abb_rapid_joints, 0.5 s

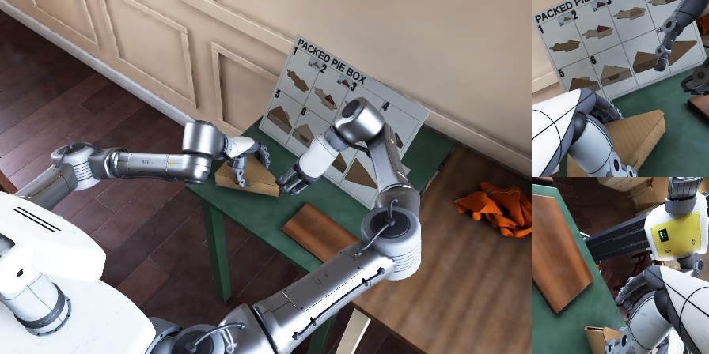R joints 83 53 -90 62 -34 95 18, 634 -179 108, 11 53 -84, -99 17 -2, 56, tips 13 15 134, 25 86 136, 6 87 135, -11 87 131. L joints 58 27 -55 109 37 -81 71, 644 -57 45, -5 -24 -97, -97 23 -1, 68, tips 12 -10 134, 25 -92 136, 7 -96 135, -11 -101 131. Torso joints 591. Camera -55 -399 1060, 55 24 -80, 42 -91 1
T_ROB_R: MoveAbsJ [83.3,53.4,-90.0,62.0,-34.1,95.3,18.4], vmax, fine, tool0;
T_ROB_R: g_MoveTo 55.6;
T_ROB_R: Set_thumb [12.7,14.8,133.9];
T_ROB_R: Set_index [24.9,86.4,135.7];
T_ROB_R: Set_middle [6.3,86.8,135.4];
T_ROB_R: Set_ring [-11.3,87.5,131.3];
T_ROB_L: MoveAbsJ [58.2,26.9,-54.9,108.9,36.6,-80.9,71.3], vmax, fine, tool0;
T_ROB_L: g_MoveTo 67.5;
T_ROB_L: Set_thumb [11.9,-10.0,133.9];
T_ROB_L: Set_index [25.1,-91.6,135.7];
T_ROB_L: Set_middle [6.9,-95.8,135.1];
T_ROB_L: Set_ring [-11.3,-101.3,131.1];
Set_torso [590.6];

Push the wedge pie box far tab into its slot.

T_ROB_R: MoveAbsJ [83.3,53.5,-90.0,62.1,-34.1,95.3,18.4], vmax, fine, tool0;
T_ROB_R: g_MoveTo 56.0;
T_ROB_R: Set_thumb [12.4,15.0,133.9];
T_ROB_R: Set_index [24.9,86.9,135.8];
T_ROB_R: Set_middle [6.3,86.9,135.4];
T_ROB_R: Set_ring [-11.4,87.3,131.3];
T_ROB_L: MoveAbsJ [59.5,27.1,-53.8,109.6,38.2,-82.4,71.2], vmax, fine, tool0;
T_ROB_L: g_MoveTo 74.7;
T_ROB_L: Set_thumb [11.6,-5.1,133.9];
T_ROB_L: Set_index [25.1,-96.0,135.7];
T_ROB_L: Set_middle [6.9,-100.4,135.1];
T_ROB_L: Set_ring [-11.3,-106.3,131.1];
